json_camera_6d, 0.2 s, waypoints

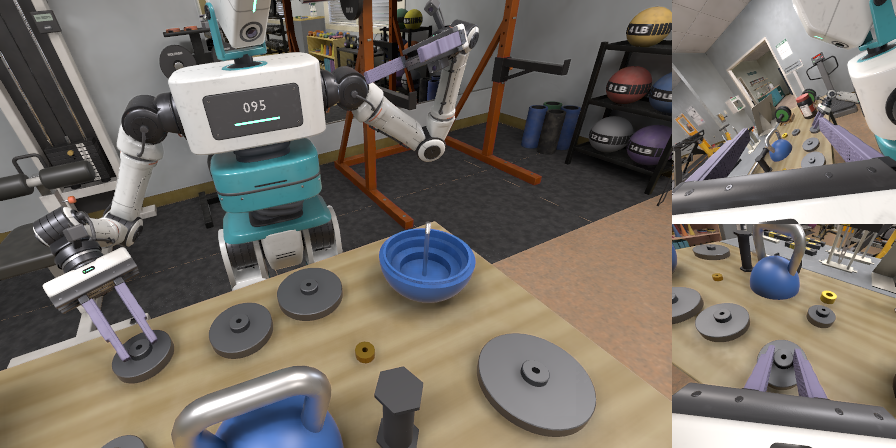R -339 207 589, 62 77 -14, -69 45 -56, 35. L 116 -309 675, -69 50 -52, -62 -4 78, 128. Base. Camera 506, -9 -83 -55
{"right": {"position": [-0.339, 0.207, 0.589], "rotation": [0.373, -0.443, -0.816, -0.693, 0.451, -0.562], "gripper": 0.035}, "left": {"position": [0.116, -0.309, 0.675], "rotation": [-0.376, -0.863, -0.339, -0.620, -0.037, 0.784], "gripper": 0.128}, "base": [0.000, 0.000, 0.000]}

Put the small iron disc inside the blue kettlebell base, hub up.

{"right": {"position": [-0.339, 0.207, 0.589], "rotation": [0.373, -0.443, -0.815, -0.693, 0.451, -0.562], "gripper": 0.000}, "left": {"position": [0.116, -0.309, 0.675], "rotation": [-0.376, -0.863, -0.339, -0.620, -0.037, 0.784], "gripper": 0.128}, "base": [0.000, 0.000, 0.000]}
